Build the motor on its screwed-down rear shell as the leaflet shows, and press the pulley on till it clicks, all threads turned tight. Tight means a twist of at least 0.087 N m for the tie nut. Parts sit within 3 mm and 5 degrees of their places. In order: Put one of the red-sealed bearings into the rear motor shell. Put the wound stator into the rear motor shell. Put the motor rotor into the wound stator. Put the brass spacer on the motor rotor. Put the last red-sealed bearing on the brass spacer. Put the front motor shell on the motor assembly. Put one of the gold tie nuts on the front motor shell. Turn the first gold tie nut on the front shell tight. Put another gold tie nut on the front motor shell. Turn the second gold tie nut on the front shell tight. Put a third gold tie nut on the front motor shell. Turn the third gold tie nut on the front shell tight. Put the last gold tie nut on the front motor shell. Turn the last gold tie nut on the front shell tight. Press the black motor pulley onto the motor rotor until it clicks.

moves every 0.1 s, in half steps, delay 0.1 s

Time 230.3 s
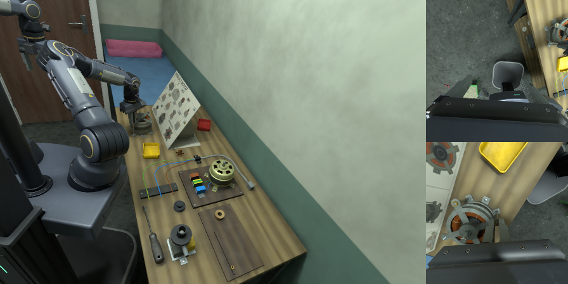C538 R423677492500600500444500417009e381583436 L342616473500600500600500491110e310540403

hold
hold
R498498497500498500510
R498498497498498501508
hold
hold
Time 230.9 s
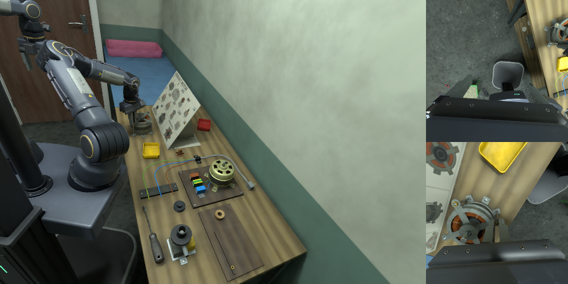C538 R423677492501600500444500417013e381583436 L342616473500600500600500491110e310540403

R503500496500492500500
R503500498500454500500
R503500498501414502500
R502498499501398502500e525472504
R503498496500396500500
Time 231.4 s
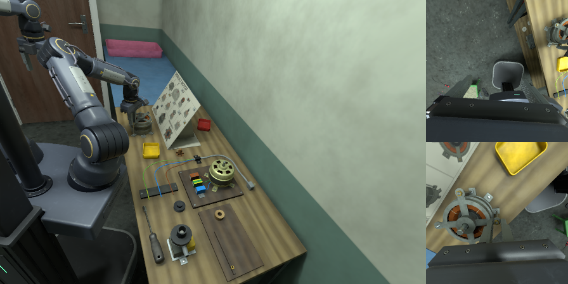C538 R423677492500600500475500403017e384579436 L342616473500600500600500491110e310540403

R501498497500392500500
R502498499500392500500e532472505
R502498499500394500500
R501500497498394501500e535476506
R501498497498394501500
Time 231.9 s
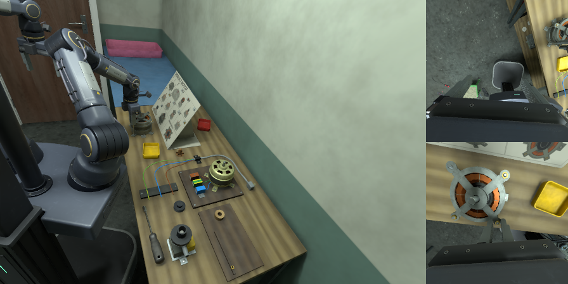C538 R423677492501600500568500427017e392571437 L342616473500600500600500491110e310540403

R502498499501394502500e540476505
R502498499501394502500
R503500496500394500500
R501498497500396500500
R502498499500394500500e541484504
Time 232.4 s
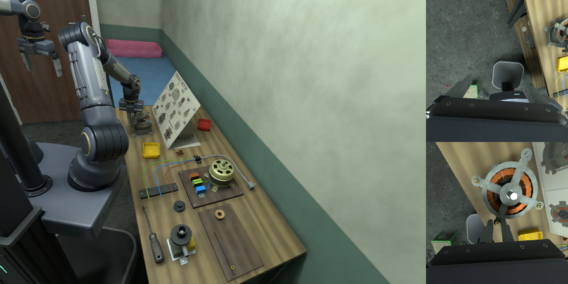C538 R423677492500600500598500519017e403565438 L342616473500600500600500491110e310540403

R502498499500392500500
R501498497498394501500
R501498497498394501500e545490507
R502500499500396500500
R502498499500394500500
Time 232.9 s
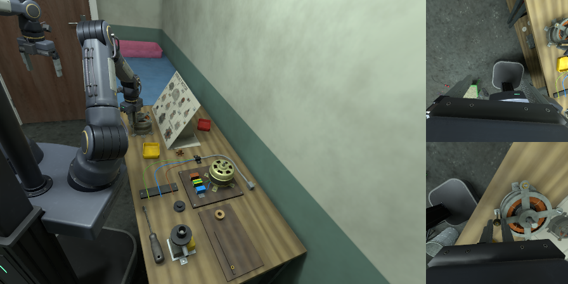C538 R423677492500600499537500593017e416560440 L342616473500600500600500491110e310540403

R501498497500392500500e544494505
R501498497501394502500
R501500497498396501500e541500507
R502500499498396501500
R502498499500394500500
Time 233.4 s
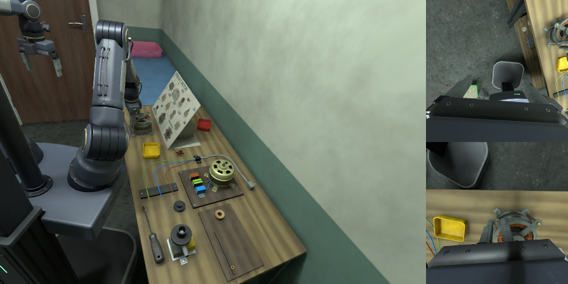C538 R423677491500600500441500581017e428559441 L342616473500600500600500491110e310540403

R503498498501394502500e541502504
R501500497499402503500
R501500497500438500500
R502498499500478500500
hold
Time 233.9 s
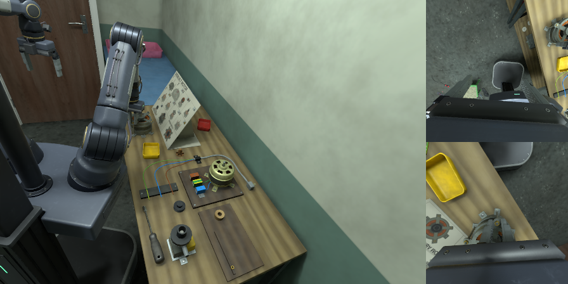C538 R423677492500600500400500508017e438560442 L342616473500600500600500491110e310540403

hold
R499498498502500499483
hold
hold
hold
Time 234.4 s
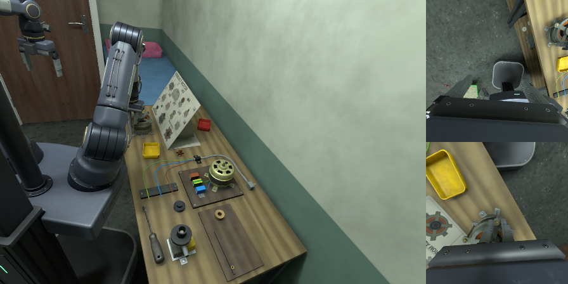C538 R423677492501600500400501506013e438560442 L342616473500600500600500491110e310540403

hold
hold
R501500497500508500500
R501500497500548500500
R501500497500588500500
R501500497500604500500
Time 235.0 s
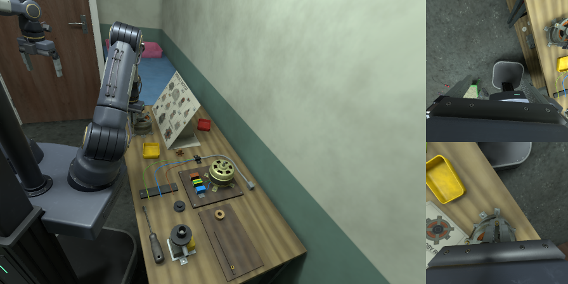C538 R423677492500600500402500522009e436559442 L342616473500600500600500491110e310540403

R499500498500608500500
R499500498500612500500
R499500498500610500500e450502496
R499498498501610497500
R499498498501610497500
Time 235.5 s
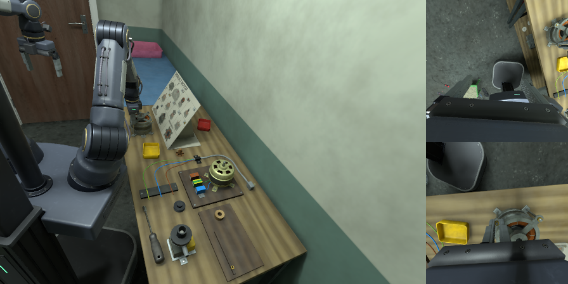C538 R423677492500600500468500595009e426559441 L342616473500600500600500491110e310540403

R497498499500610500500
R497498499500610500500
R497498499502610499500e449514494
R497498499502608499500
R497498499502610499500
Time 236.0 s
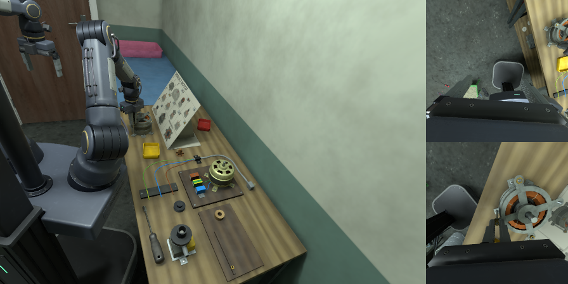C538 R423677491500600500566500575009e413561439 L342616473500600500600500491110e310540403

R497498499502610499500e450520496
R497498499500610500500
R497498499500608500500e452526497
R497498499502612499500
R497498499502610499500
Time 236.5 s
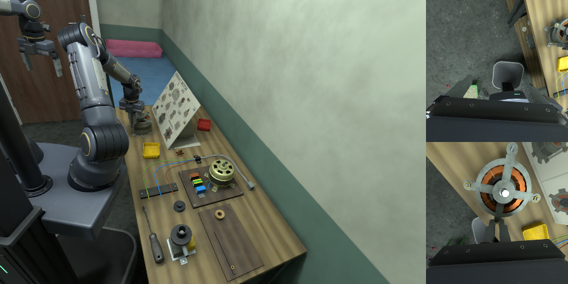C538 R423677491500600499598500481009e400567438 L342616473500600500600500491110e310540403

R497498499502608499500e457530497
R499498498500610500500
R499498498500610500500
R499498498500610500500e462536498
R499498498499610498500
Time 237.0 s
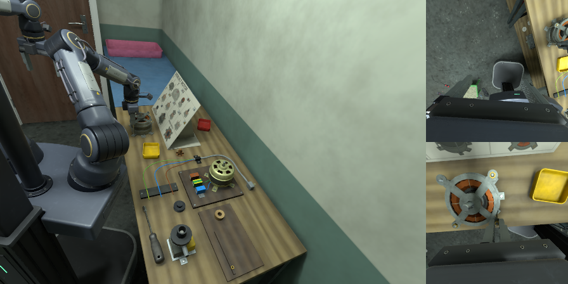C538 R423677491500600500532500405009e389574437 L342616473500600500600500491110e310540403

R499498498499608498500
R499498498500610500500e471532498
R499498498500602500500
R498498497500564500500
R498498497500522500500
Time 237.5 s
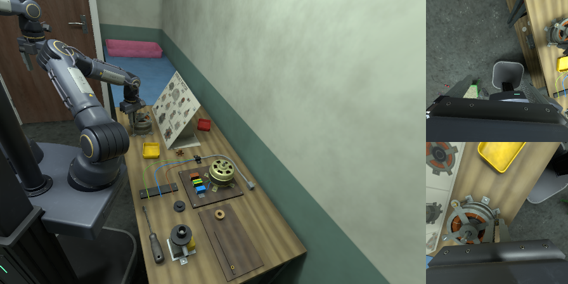C538 R423677492500600500436500423009e381583436 L342616473500600500600500491110e310540403

R498498497500504500500
hold
hold
R498498497500498500510
R498498497498498501508
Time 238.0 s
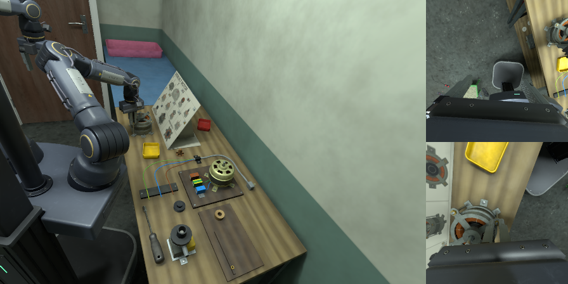C538 R423677492500600500428501431009e380584436 L342616473500600500600500491110e310540403

hold
hold
R503500496500492500500
R503500498500454500500
R503500498500414500500e518480504
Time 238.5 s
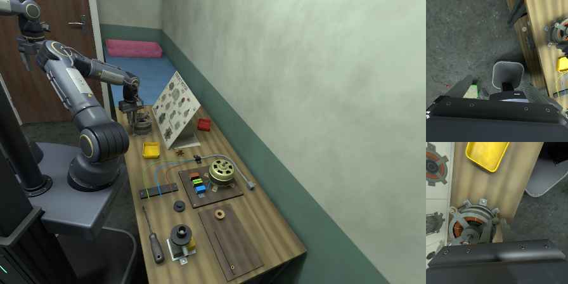C538 R423677492500600500433500426017e380583436 L342616473500600500600500491110e310540403

R501498497501398502500
R501498497501396502500e527472503
R503498498500394500500
R502498499500392500500
R501498497498392501500e532472505
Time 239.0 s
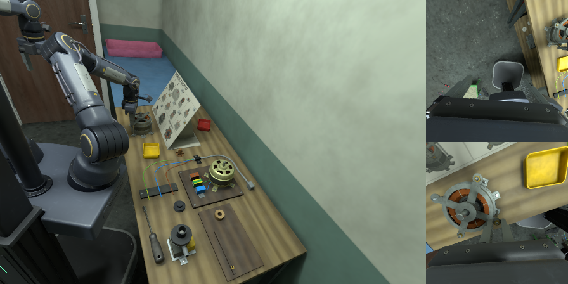C538 R423677492500600500523500403017e387576436 L342616473500600500600500491110e310540403

R501500497498394501500
R502500499500392500500
R502498499501394502500e539476504
R503498496501394502500
R501498497500396500500
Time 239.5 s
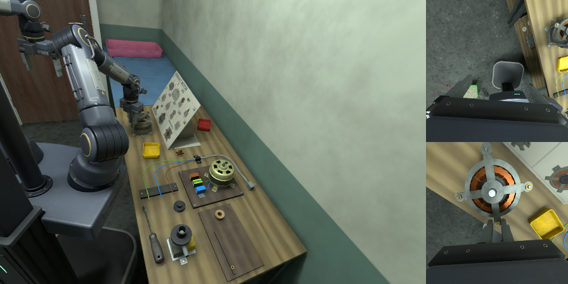C538 R423677492500600500595500469017e397568438 L342616473500600500600500491110e310540403

R502498499500396500500
R502498499500394500500e541482507
R501498497500394500500
R501498497500394500500
R502498499498394501500e545490507
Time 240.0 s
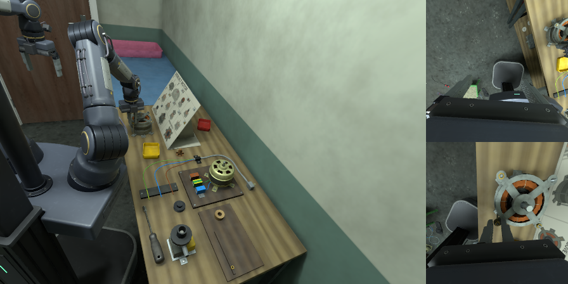C538 R423677491500600500578500563017e409562439 L342616473500600500600500491110e310540403

R502498499498392501500
R501500497500394500500
R501498497500396500500e541494504
R501498497500394500500
R502498499501396502500
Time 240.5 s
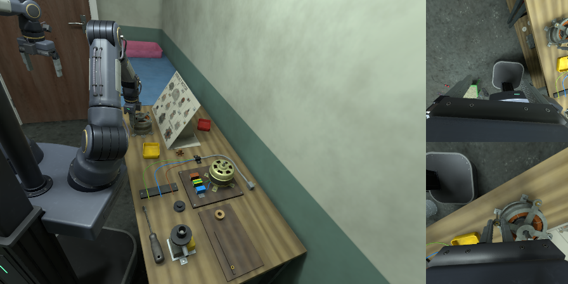C538 R423677492501600500488500599017e421559440 L342616473500600500600500491110e310540403

R502500499499394503500e542500506
R502500499498394501500
R501498497500394500500
R501498497500402500500
R501500497500438500500
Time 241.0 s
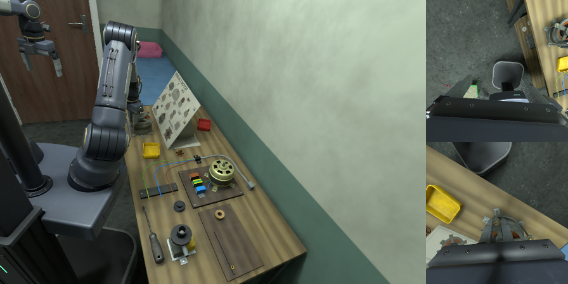C538 R423677492500600500410500543017e433559441 L342616473500600500600500491110e310541403

hold
hold
hold
R499498498500500500483
hold
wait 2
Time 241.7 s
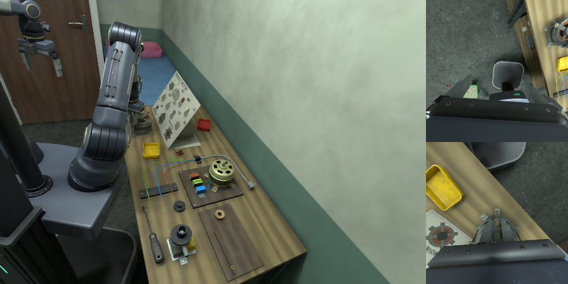C538 R423677492500600500404501526017e436560442 L342616473500600500600500491110e310541403

hold
hold
R501498497500526500500
R501498497500570500500e469496499
R501498497502598499500
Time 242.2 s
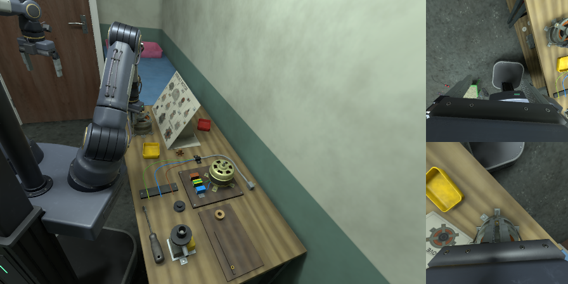C538 R423677492500600500406500534009e436560442 L342616473500600500600500491110e310541403

R499498498502608499500
R499498498500612500500e451502495
R499498498500608500500
R499498498502610499500
R499498498502610499500
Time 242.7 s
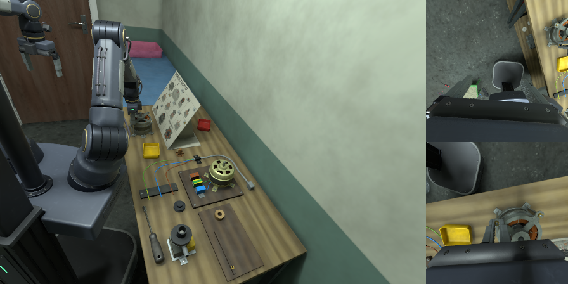C538 R423677491500600500478500597009e424559441 L342616473500600500600500491110e310540403

R499498498500610500500e447510495
R497498499500610500500
R497498499499608498500
R497498499500610500500
R497498499502608499500e451518495
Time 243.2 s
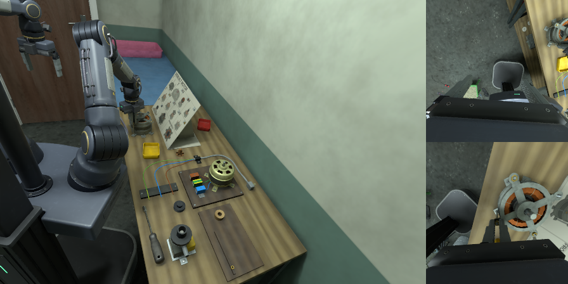C538 R423677491500600499574500568009e411562439 L342616473500600500600500491110e310540403

R497498499502608499500
R497498499502610499500
R497498499500612500500e452528497
R497498499500608500500
R497498499502610499500
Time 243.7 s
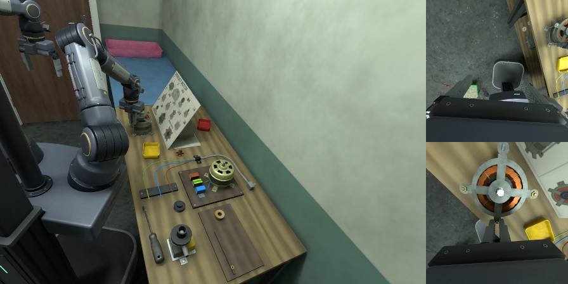C538 R423677491500600500596500470009e398567438 L342616473500600500600500491110e310540403

R497498499502610499500e459532496
R499498498500608500500
R499498498500610500500
R499498498500610500500e465534499
R499498498500610500500
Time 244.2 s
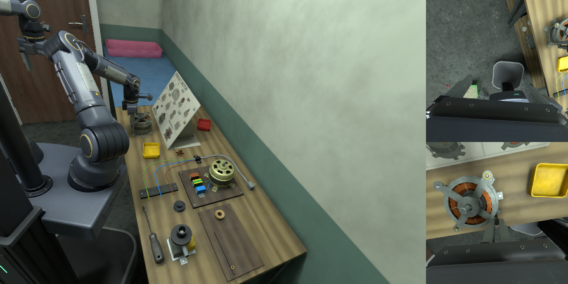C538 R423677492500600500522500403009e388575437 L342616473500600500600500491110e310541403

R499498498499610498500
R499498498500586500500e477526497
R498498497500540500500
R498498497500508500500
R498498497500500500500
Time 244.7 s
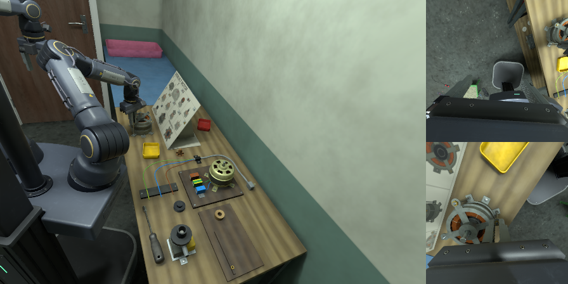C538 R423677492500600500445500416009e381583436 L342616473500600500600500491110e310540403

hold
hold
R498498497500498500510
R498498497500498500508
hold
hold
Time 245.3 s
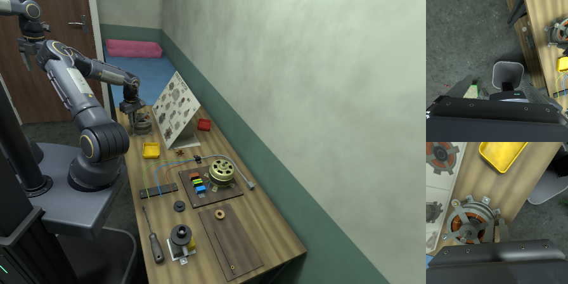C538 R423677492501600500444501417009e381583436 L342616473500600500600500491110e310540403

hold
hold
R503500498498474501500
R503500498499430503500
R503498496501400502500e527470503
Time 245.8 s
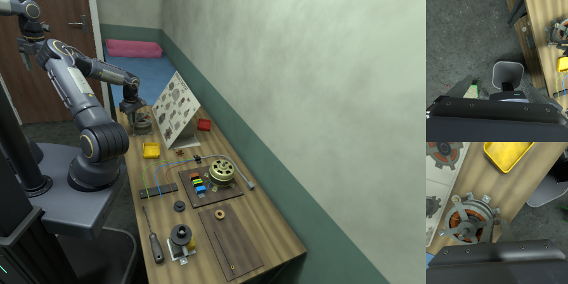C538 R423677492500600500458500409017e381582436 L342616473500600500600500491110e310540403

R503498496500390500500
R502498499500390500500
R502498499500388500500e533470507
R502500499500390500500
R501500497498390501500e537474505
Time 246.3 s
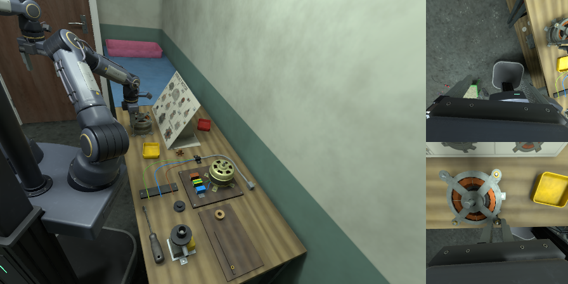C538 R423677492501600500556500417017e390573437 L342616473500600500600500491110e310540403

R501498497498388501500
R502498499501390502500e540476505
R502498499501388502500
R503498496500392500500
R501498497500390500500
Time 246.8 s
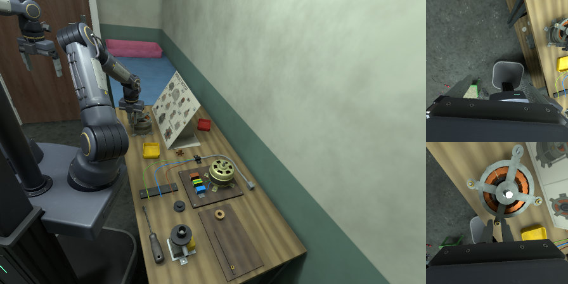C538 R423677492500600500600500507017e401566438 L342616473500600500600500491110e310540403

R502498499500388500500e544484505
R502498499500390500500
R501498497498392501500
R501498497498390501500e545490507
R502500499500388500500
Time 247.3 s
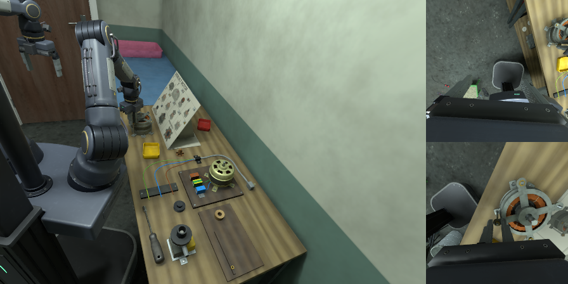C538 R423677492500600500544500590017e414561439 L342616473500600500600500491110e310540403

R502500499501390502500
R501498497500390500500
R501498497500416500500e530498504
R501498497500462500500
R501498497500490500500
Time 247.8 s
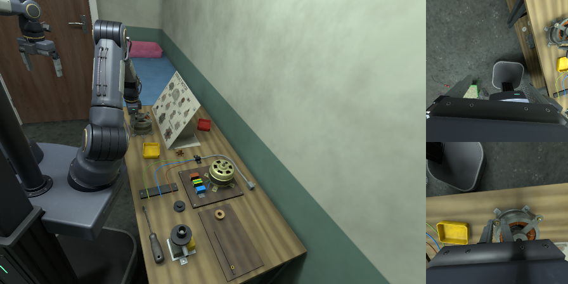C538 R423677492500600500457500590017e425559441 L342616473500600500600500491110e310540403

hold
hold
R502500499500500500483
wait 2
R499498498
hold
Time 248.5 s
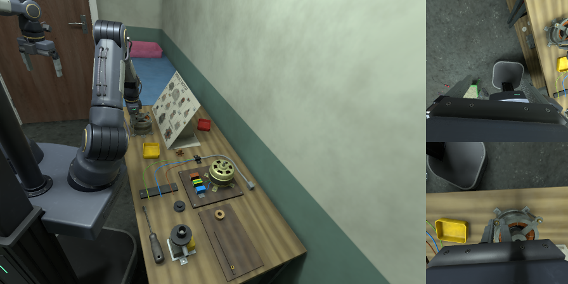C538 R423677491501600500455501589010e426559441 L342616473500600500600500491110e310540403

hold
R499498498501524502500
R499498498501566502500
R499498498500594500500
R499498498500602500500e450508496
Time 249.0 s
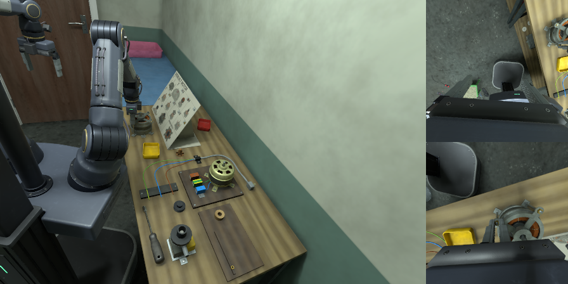C538 R423677491500600500487500599009e424559440 L342616473500600500600500491110e310540403

R499498498500604500500
R497498499499606498500
R497498499499602498500
R497498499502602499500e452516497
R497498499502604499500
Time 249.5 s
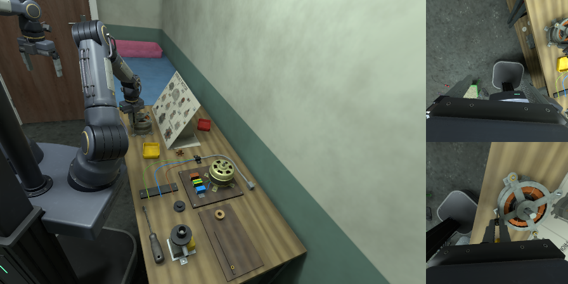C538 R423677491500600499575500566009e411562439 L342616473500600500600500491110e310540403

R497498499502604499500
R497498499502602499500e454522496
R497498499502604499500
R497498499500606500500e454528496
R497498499500604500500
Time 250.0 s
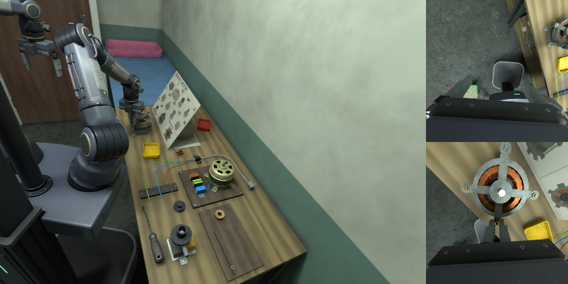C538 R423677491501600500596499473009e399567438 L342616473500600500600500491110e310540403

R497498499502604499500
R497498499502606499500e461530496
R499498498500604500500
R499498498500604500500
R499498498500606500500e466534496
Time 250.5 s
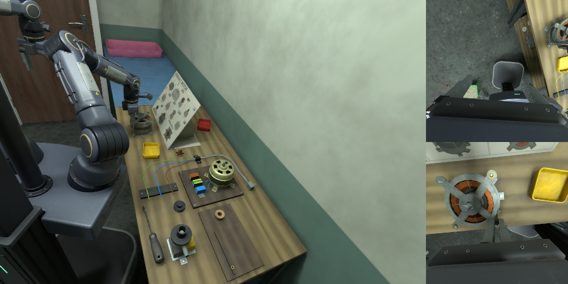C538 R423677492500600500531500405009e389574437 L342616473500600500600500491110e310540403

R499498498500606500500
R499498498501602497500
R498498497499604498500e474530499
R498498497500604500500
R498498497500602500500e478530498
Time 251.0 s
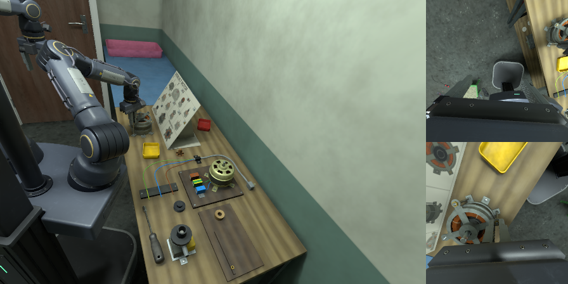C538 R423677492501600500437500422009e381583436 L342616473500600500600500491110e310540403

R498498497500582500500
R498498497500540500500
hold
hold
R499498494498500501510
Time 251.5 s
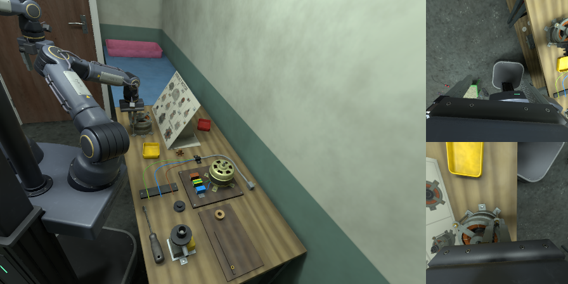C538 R423677492501600500409501459010e378587436 L342616473500600500600500491110e310540403

hold
hold
hold
hold
hold
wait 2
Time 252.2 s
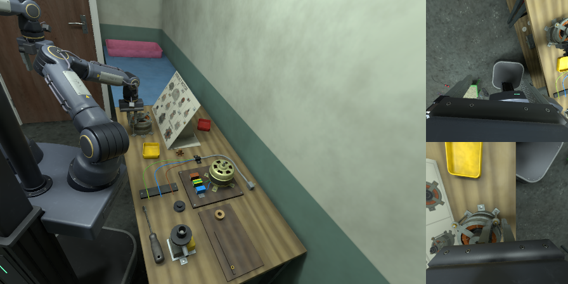C538 R423677491500600500409500459020e378587435 L342616473500600500600500491110e310540403

hold
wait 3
R504478495
R509456491
R522444474500498500500
R537446452500496500500e507460476
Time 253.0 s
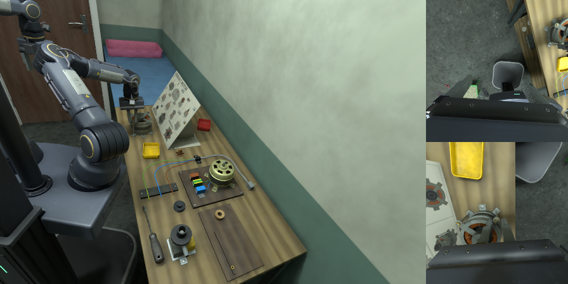C538 R424673491500600500409500459020e378584434 L342616473500600500600500491110e310540403

R553456431500492500500e509458475
R564468418500486500500e517456477
R569480414500482500500e525454484
R571486410500478500500e532454487
R570492413500474500500e539456492
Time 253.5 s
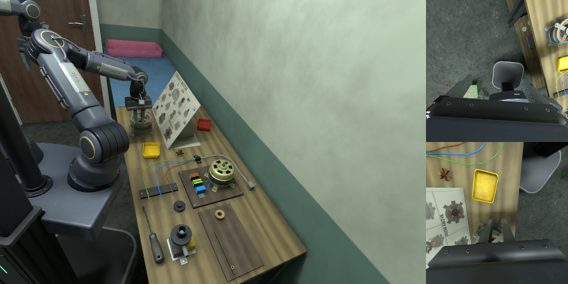C538 R438662472500600500414500450020e382572428 L342616473500600500600500491110e310540403

R570496413500472500500e546456497
R571496410500472500500e554456498
R570498413499472498500e562456500
R570500413499472498500e571456499
R571500410499474498500e579458497
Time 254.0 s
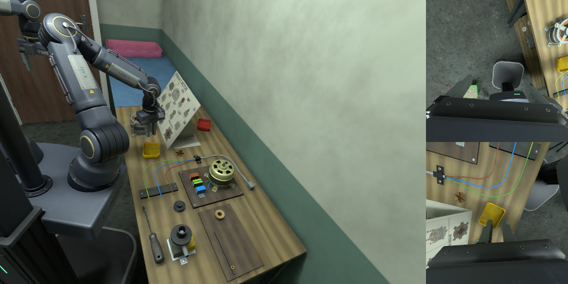C538 R457661448500600501429500429020e396559426 L342616473500600500600500491110e310540403

R572498412500474500500e586460493
R572498412500472500500e593462487
R572500412499472498500e597464480
R571498410499472498500
R575498408499472498500
